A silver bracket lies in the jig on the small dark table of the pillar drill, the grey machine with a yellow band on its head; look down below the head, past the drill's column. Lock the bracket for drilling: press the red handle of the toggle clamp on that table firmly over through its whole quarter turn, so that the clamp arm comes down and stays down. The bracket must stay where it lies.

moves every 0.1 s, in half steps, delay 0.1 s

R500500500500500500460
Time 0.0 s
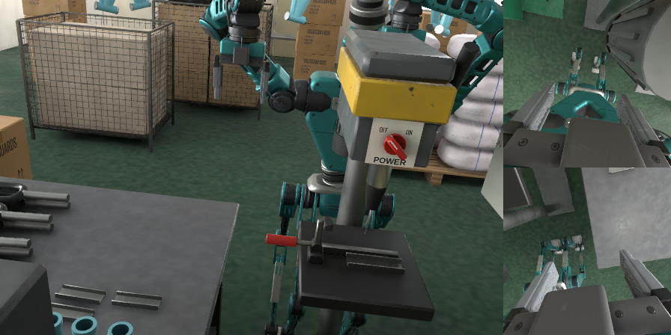C524 R501571501500600500401500511094e483535570 L596560524500600500401500510094e665523541

R494510502496500498460
R482524505490500499460
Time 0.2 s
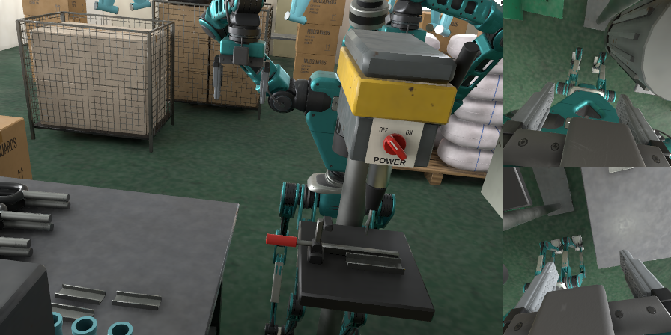C524 R501571501500600500401500511093e483535570 L596560524500600500401500510094e665523541

R463542509484500497460
R447562510476500496460
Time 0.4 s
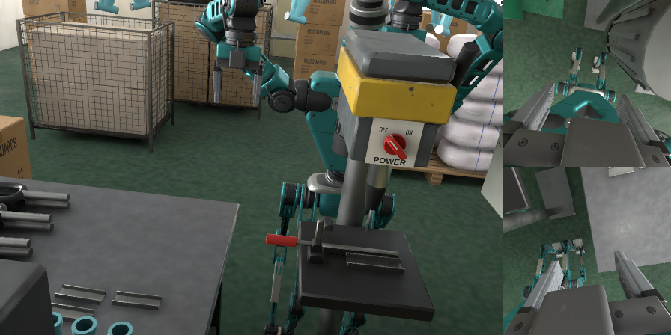C524 R499574502501600495401501511075e481537572 L596560524500600500401500510094e665523541

R441574513471500494460
R439578515471500494460
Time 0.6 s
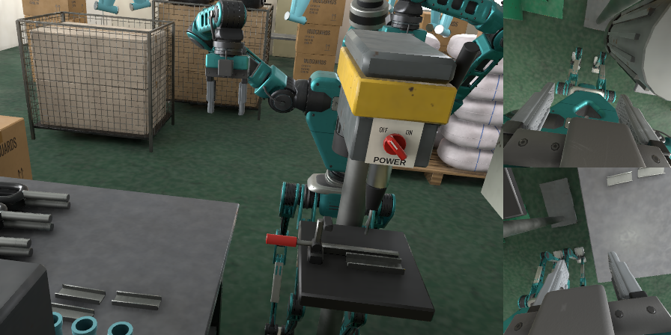C524 R492582503502599485401504510057e474544579 L596560524500600500401500510094e665523541

R441580513472500496460
R441582511472498496460
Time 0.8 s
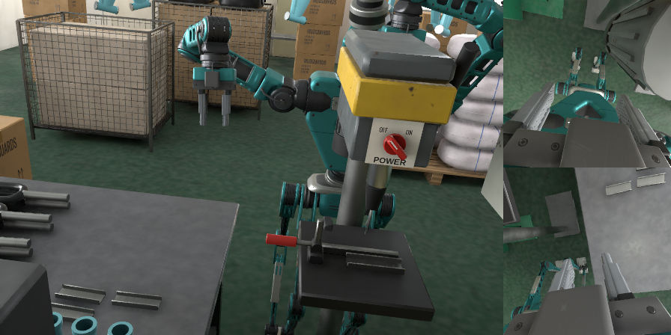C524 R485591505505596474401507510039e466556586 L596560524500600500401500510094e665523541

R446580506472498496466
R454580502476500496500e492692507
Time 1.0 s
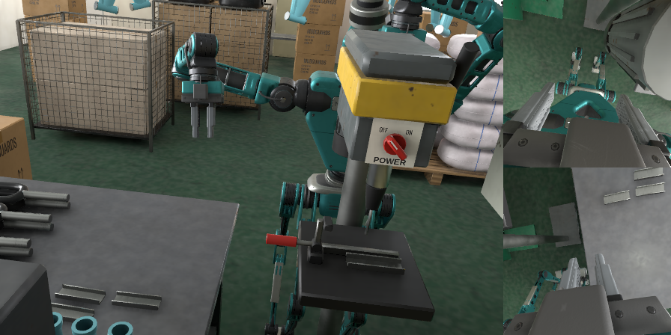C524 R479599506506593463401510508021e461573591 L596560524500600500401500510094e665523541

R458580499478500496500e516674505
R459588495478500496500e532646520
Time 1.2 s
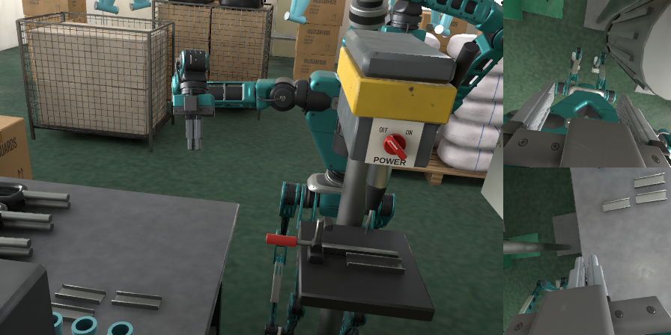C524 R475608506508588454401513506003e459595592 L596560524500600500401500510094e665523541

R474586480478500498500e536612519
R509570457478502498500
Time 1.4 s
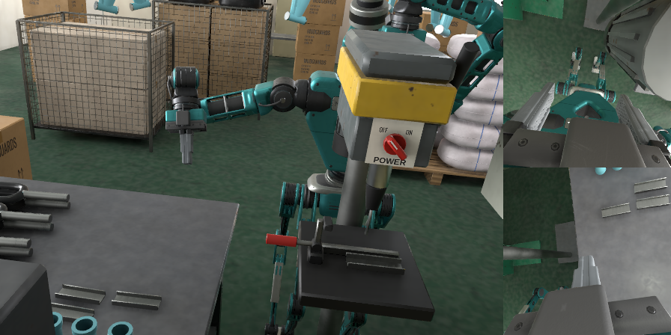C524 R471618505510584446401515505000e463611594 L596560524500600500401500510094e665523541

R543542438480500498500
R567512431480500498500
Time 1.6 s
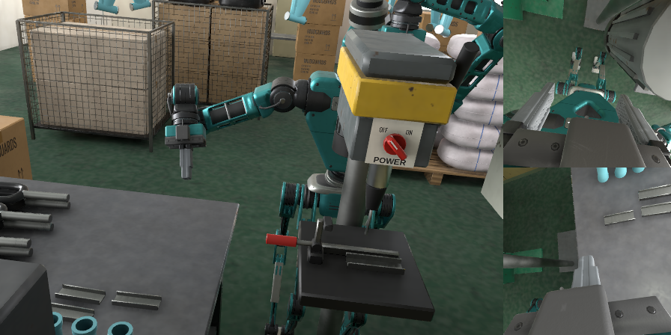C524 R473625499510579440401516504000e466620595 L596560524500600500401500510094e665523541

R579488432482500495500
R583472435484500495500
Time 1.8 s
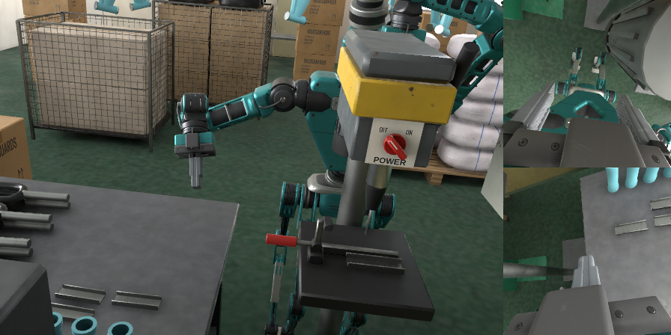C524 R481625491511574434402517503000e466621592 L596560524500600500401500510094e665523541

R581464437484500497500e495482438
R582462441486500497500e508502425
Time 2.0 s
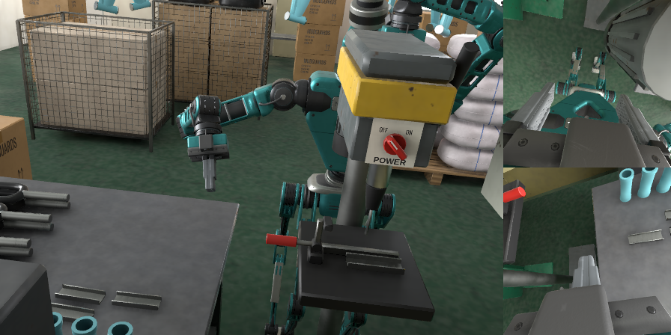C524 R490622484512570430402518502000e465618587 L596560524500600500401500510094e665523541

R582460443488500497500e519514412
R582458443490500497500
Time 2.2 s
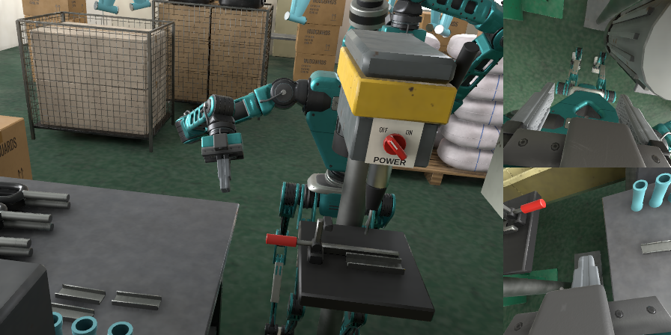C524 R499618478513566426402519501000e466618579 L596560524500600500401500510094e665523541

R580458446492500499500
R578456448494500498500
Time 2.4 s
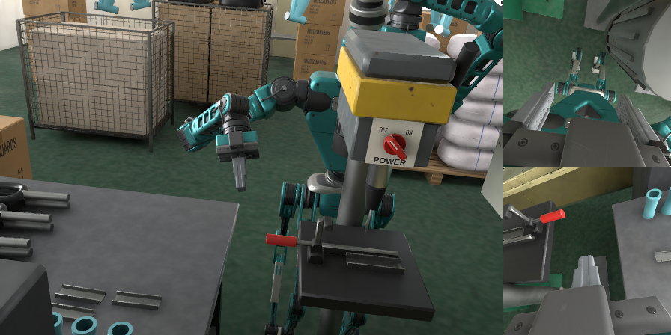C524 R508613471513563424402520500000e469620568 L596560524500600500401500510094e665524541

R569460454
R551470466
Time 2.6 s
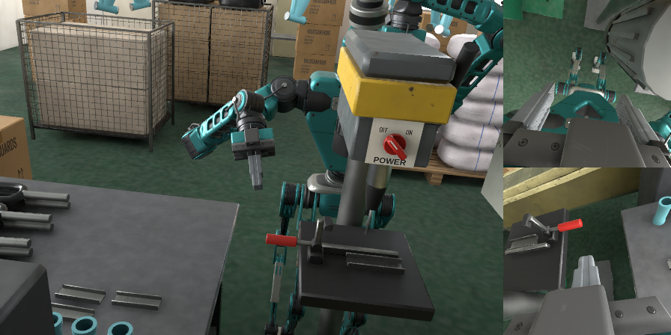C524 R516608466513562423402520499000e474621557 L596560524500600500401500510094e665523541

R532482479
R515492491
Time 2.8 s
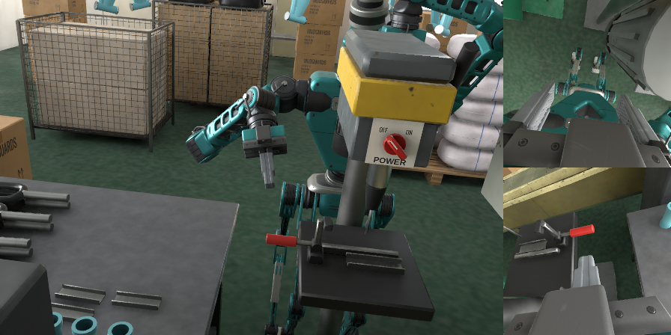C524 R521605462513562423402520500000e478620549 L596560524500600500401500510094e665523541

hold
hold
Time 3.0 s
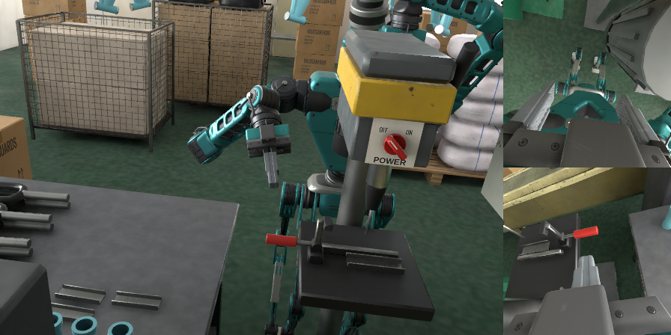C524 R522605462513562423402520500000e479619547 L596560524500600500401500510094e665523541

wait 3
R498500500
hold
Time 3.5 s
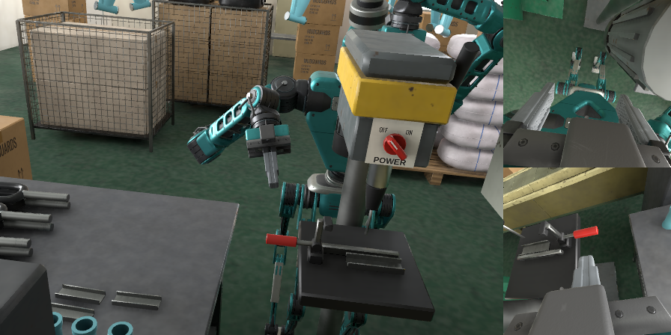C524 R522605462513562423402520499000e479619547 L596560524500600500401500510094e665524541

hold
R501512492
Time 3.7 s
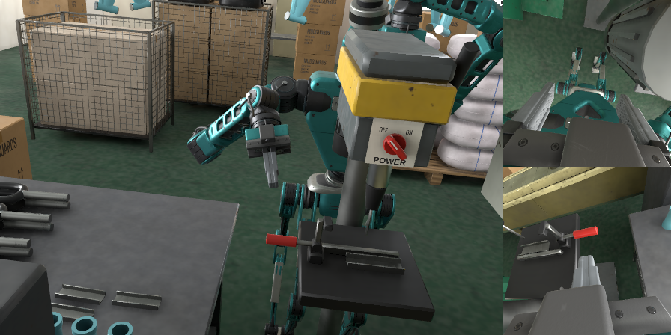C524 R522605462513562423402520499000e479619547 L596560524500600500401500510094e665524541

R500524480
R503540464
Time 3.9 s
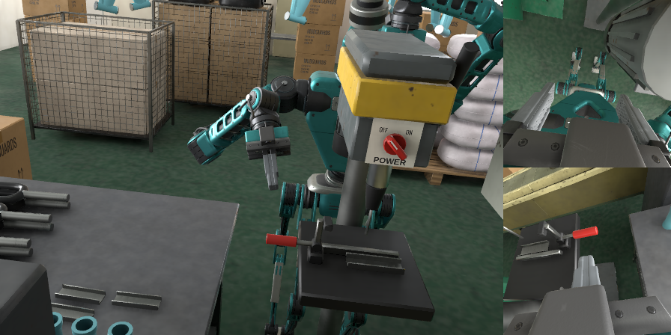C524 R522607460513562423402520499000e480620547 L596560524500600500401500510094e665524541

R504554452
R504566444
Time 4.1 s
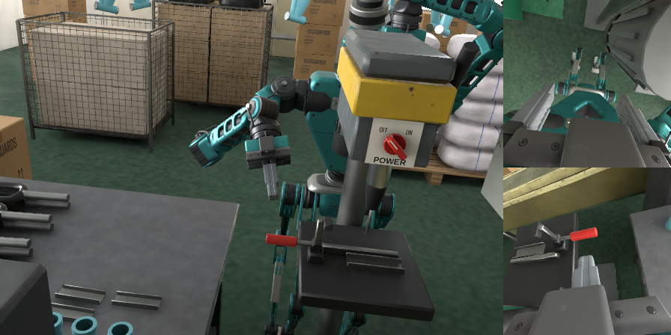C524 R523611456513562423402521499000e481621546 L596560524500600500401500510094e665524541

R503570440
R505572437
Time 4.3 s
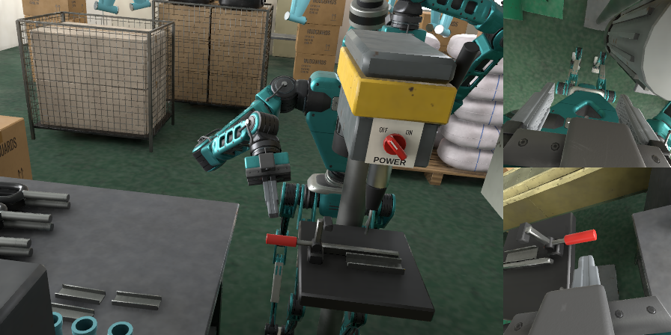C524 R523619449513562423402521499000e483624545 L596560524500600500401500510094e665524541

R507570437
R507558441
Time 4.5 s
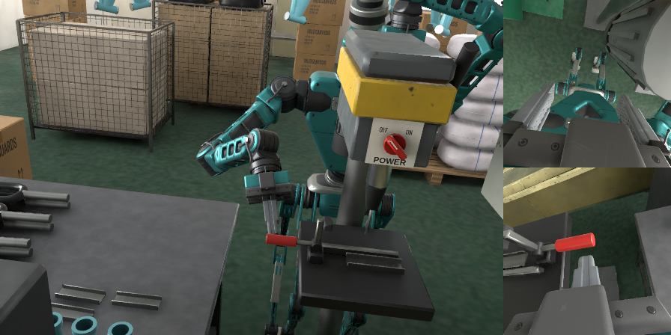C524 R524627442513562423402520499000e487627544 L596560524500600500401500510094e665523541

R508544449498500500500
R507526461
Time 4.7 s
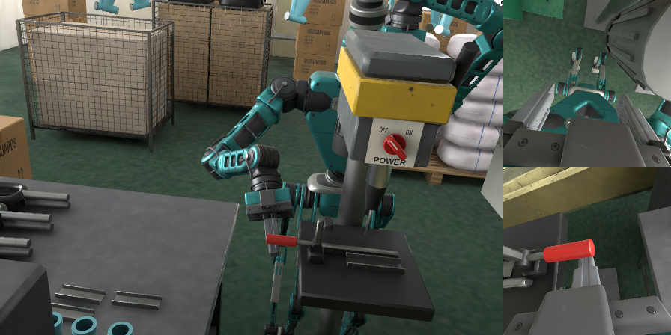C524 R524633436513562423402521499000e490628542 L596560524500600500401500510094e665523541

R504510474
R501490486
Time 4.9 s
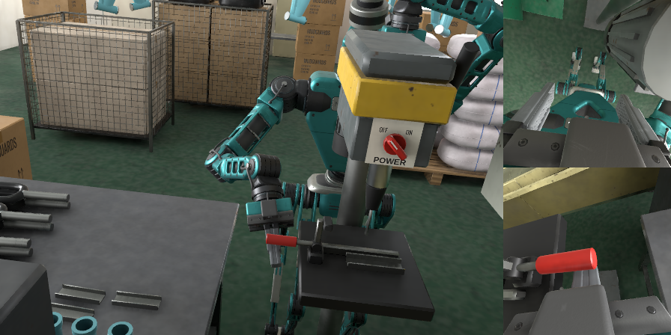C524 R525635432513562422402520499000e493629540 L596560524500600500401500510094e665523541

R498472494
R494456498
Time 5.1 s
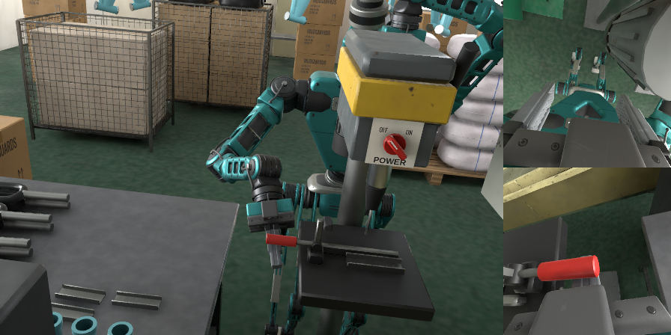C524 R525634431513562422402520499000e494628538 L596560524500600500401500510094e665524541

R494442498
R500432498
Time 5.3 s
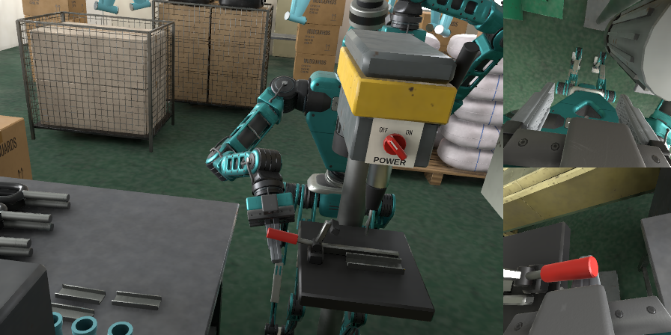C524 R525630431514562423402520499000e494627537 L596560524500600500401500510094e665524541

R508432497
R522436496
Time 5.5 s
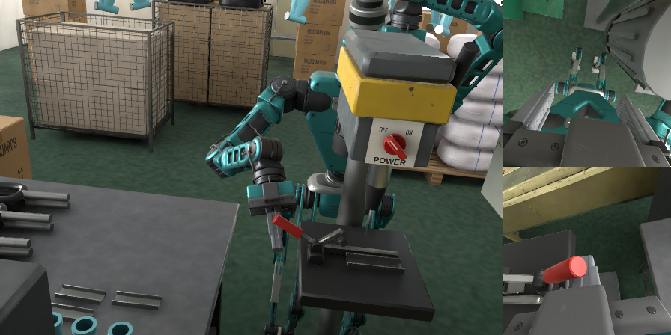C524 R525623431513562422402520499000e494624535 L596560524500600500401500510094e665524541

R532442495
R542454497
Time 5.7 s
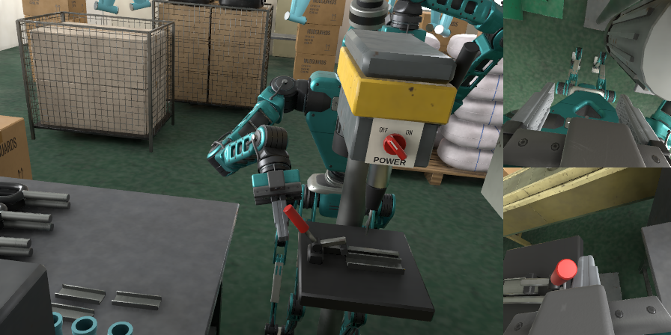C524 R528616431513562422402520499000e495621532 L596560524500600500401500510094e665524541

R546464496
R544474495
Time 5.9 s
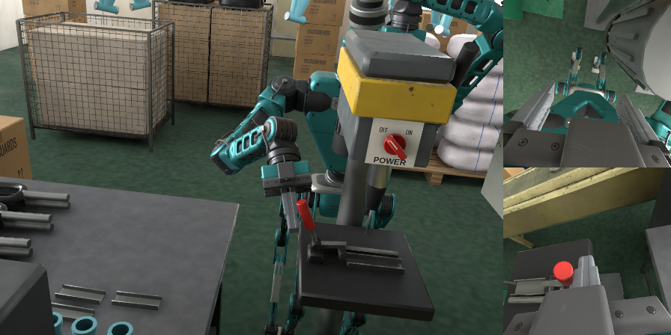C524 R532612430513561422402520499000e497618529 L596560524500600500401500510094e665523541

R538482495
R530492498
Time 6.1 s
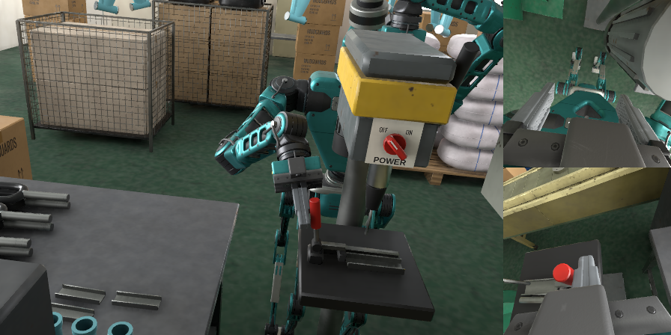C524 R537609430513561422402520499000e500616527 L596560524500600500401500510094e665523541

R526498498
R518500499
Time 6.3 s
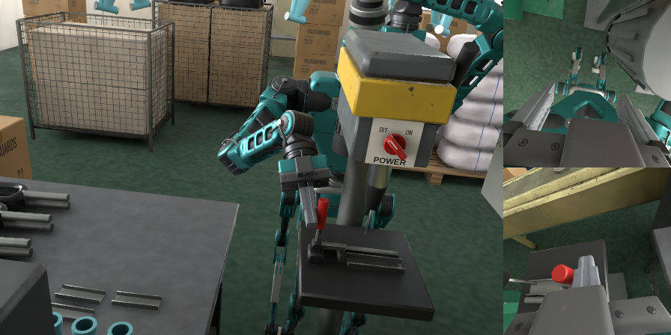C524 R539608429513562422402520500000e502616525 L596560524500600500401500510094e665523541

hold
hold
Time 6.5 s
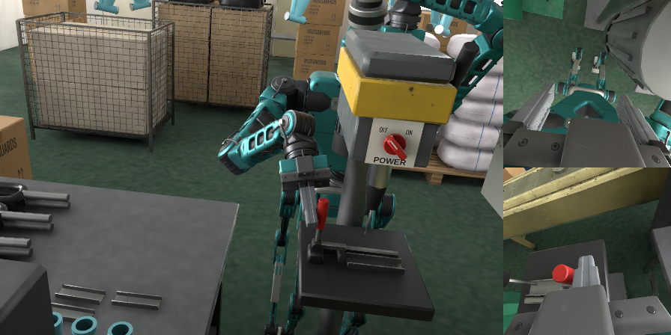C524 R539608429512562422402520501000e503616525 L595560524500600500401500510094e665524541

hold
R498498502
R483496513500498498540
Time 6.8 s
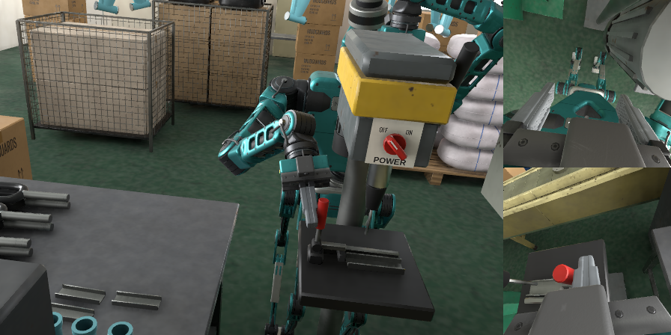C524 R539608429512562422402520501000e503616525 L595560524500600500401500510094e665524541

R467490543500500498540
R460486573500500500540e443512541
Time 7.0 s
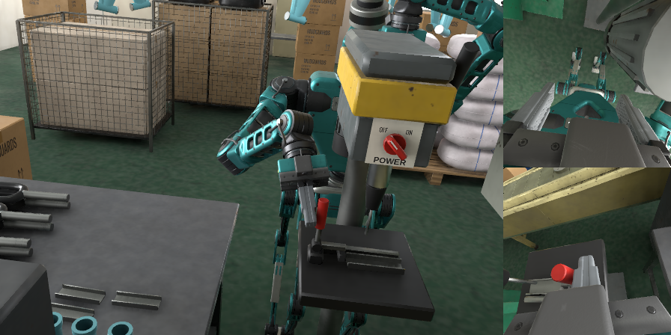C524 R538608430513562422402520499000e501616526 L596560524500600500401500510094e665524541

R471486591500498500540
R484482598500500500540
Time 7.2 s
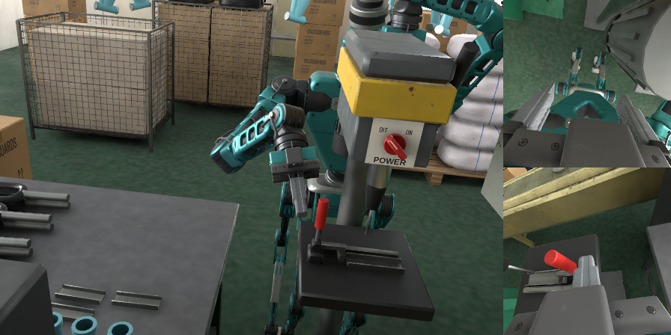C524 R534606438513561422402520499000e495617530 L596560524500600500401500510094e665524541

R492482597500500500540
R491482591502500500540
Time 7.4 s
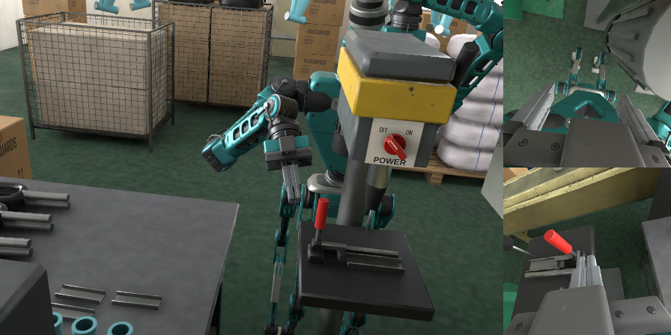C524 R532604449513561422402521499007e490619535 L596560524500600500401500510094e665524541

R494488573502500500540
R496492548502500500540
